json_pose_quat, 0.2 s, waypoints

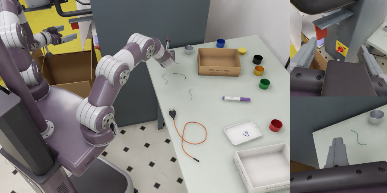R 688 -83 114, 71 46 -53, 54 -84 0, 0. L 433 357 245, 96 -6 -27, -8 -99 -7, 94. Base. Camera -290 -677 1056, 53 40 -75, 57 -82 -4
{"right": {"position": [0.688, -0.083, 0.114], "rotation": [0.137, -0.839, -0.249, -0.465], "gripper": 0.000}, "left": {"position": [0.433, 0.357, 0.245], "rotation": [0.003, -0.796, 0.054, -0.602], "gripper": 0.094}, "base": [0.000, 0.000, 0.000]}

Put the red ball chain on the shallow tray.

{"right": {"position": [0.677, -0.113, 0.114], "rotation": [0.123, -0.846, -0.223, -0.468]}, "left": {"rotation": [0.003, -0.796, 0.054, -0.603]}}
